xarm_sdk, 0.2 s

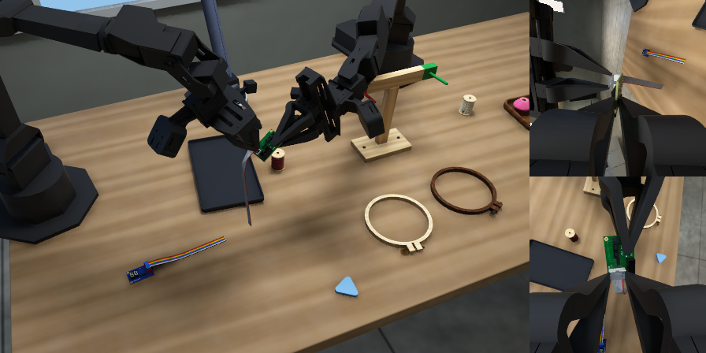R 365 -152 229, 10 42 -90, 99 4 13, 16. L 381 -106 223, 11 -93 -35, -1 35 -94, 2. Camera 873 -443 733, -60 38 -70, 54 84 -1
right.set_servo_cartesian([365.2, -152.4, 229.0, 171.9, -24.2, 95.6])
right.set_gripper_position(211)
left.set_servo_cartesian([380.7, -106.0, 222.6, -110.5, 1.5, -173.8])
left.set_gripper_position(29)

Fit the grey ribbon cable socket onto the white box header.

right.set_servo_cartesian([365.0, -152.4, 228.4, 171.2, -24.6, 95.7])
right.set_gripper_position(161)
left.set_gripper_position(0)
